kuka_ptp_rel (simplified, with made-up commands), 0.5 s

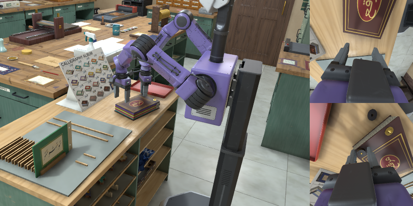R joints 140 -4 -2 108 18 -36 143, 480 -241 867, 0 0 -100, -65 76 0, 35. L joints 124 0 42 82 -20 -67 -42, 519 -1 923, -2 -5 -100, -94 34 0, 71. Torso joints 729. Base. Camera -96 1331 1614, 27 -86 -44, -94 -34 8

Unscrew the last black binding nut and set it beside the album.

R: PTP_REL {A1 -0.43, A2 12.03, A3 7.40, A4 0.22, A5 -26.24, A6 -1.67, A7 -41.98}
R: GRIP(0.0)
L: PTP_REL {A1 0.03, A2 0.08, A3 -0.05, A4 0.20, A5 -0.12, A6 0.20, A7 -0.02}
